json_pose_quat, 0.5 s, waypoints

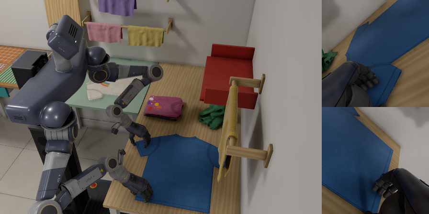R 369 -196 822, 5 0 -100, 100 0 5, 42, tips 15 19 124, 21 75 125, 4 76 125, -12 76 122, -27 78 109. L 296 99 818, 5 0 -100, -100 0 -5, 42, tips 15 -19 124, 21 -75 125, 4 -76 125, -12 -76 122, -28 -78 109. Base. Camera 591 -945 1982, -13 75 -64, 99 17 0
{"right": {"position": [0.369, -0.196, 0.822], "rotation": [0.018, 0.707, 0.707, 0.018], "gripper": 0.042, "thumb": [0.015, 0.019, 0.124], "index": [0.021, 0.075, 0.125], "middle": [0.004, 0.076, 0.125], "ring": [-0.012, 0.076, 0.122], "little": [-0.027, 0.078, 0.109]}, "left": {"position": [0.296, 0.099, 0.818], "rotation": [0.017, -0.706, 0.708, -0.017], "gripper": 0.042, "thumb": [0.015, -0.019, 0.124], "index": [0.021, -0.075, 0.125], "middle": [0.004, -0.076, 0.125], "ring": [-0.012, -0.076, 0.122], "little": [-0.028, -0.078, 0.109]}, "base": [0.000, 0.000, 0.000]}

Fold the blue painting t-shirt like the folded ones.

{"right": {"position": [0.368, -0.196, 0.821]}, "left": {"position": [0.297, 0.099, 0.814], "gripper": 0.043, "little": [-0.027, -0.078, 0.109]}}
